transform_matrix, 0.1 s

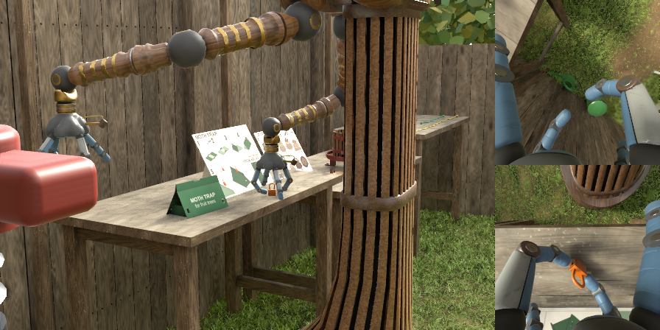R 408 -221 10, 0 0 -100, 77 63 0, 40, tips 0 -30 163, 142 0 160, 0 30 163, -143 0 160. L 677 704 249, 0 0 -100, -98 21 0, 46, tips 0 33 163, 146 0 157, 0 -33 163, -146 0 157. Base. Camera -731 2265 615, 44 -88 -17, -89 -45 -1
right matrix: -0.634 0.773 -0.002 0.408 0.773 0.634 0.000 -0.221 0.002 -0.002 -1.000 0.010; gripper: 0.040; thumb: 0.000 -0.030 0.163; index: 0.142 0.000 0.160; middle: 0.000 0.030 0.163; ring: -0.143 0.000 0.160
left matrix: -0.205 -0.979 0.001 0.677 -0.979 0.205 -0.002 0.704 0.001 -0.002 -1.000 0.249; gripper: 0.046; thumb: 0.000 0.033 0.163; index: 0.146 0.000 0.157; middle: 0.000 -0.033 0.163; ring: -0.146 0.000 0.157
base: 0.000 0.000 0.000

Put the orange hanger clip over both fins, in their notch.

right matrix: -0.634 0.773 -0.003 0.408 0.773 0.634 0.001 -0.220 0.002 -0.001 -1.000 0.010; gripper: 0.044; thumb: 0.000 -0.032 0.163; index: 0.146 0.000 0.158; middle: 0.000 0.031 0.163; ring: -0.146 0.000 0.157
left matrix: -0.205 -0.979 0.001 0.677 -0.979 0.205 -0.002 0.704 0.002 -0.002 -1.000 0.249; thumb: 0.000 0.032 0.163; index: 0.147 0.000 0.156; middle: 0.000 -0.033 0.164; ring: -0.147 0.000 0.157
